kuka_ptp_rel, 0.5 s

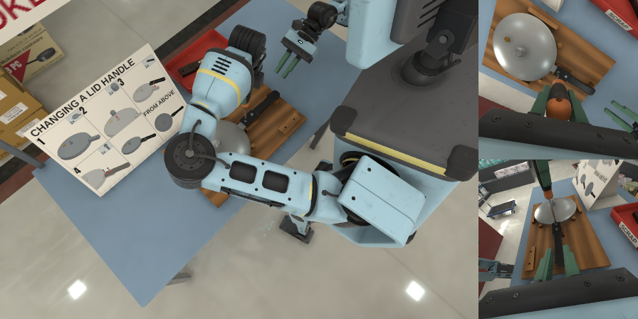R joints 63 61 -62 127 -86 41 -32, 380 -101 126, 13 83 -54, 99 -15 0, 20. L joints 115 27 -91 110 -81 90 90, 406 74 192, -1 1 -100, 12 -99 -1, 33. Torso joints 479. Base. Camera 147 487 952, 20 -29 -94, -83 -56 0

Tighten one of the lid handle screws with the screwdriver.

R: PTP_REL {A1 -0.06, A2 -0.02, A3 -0.04, A4 -0.03, A5 -0.01, A6 -0.03, A7 -0.04}
L: PTP_REL {A1 -2.77, A2 -0.70, A3 3.08, A4 0.09, A5 -2.05, A6 3.07, A7 -63.22}
L: GRIP(0.5)
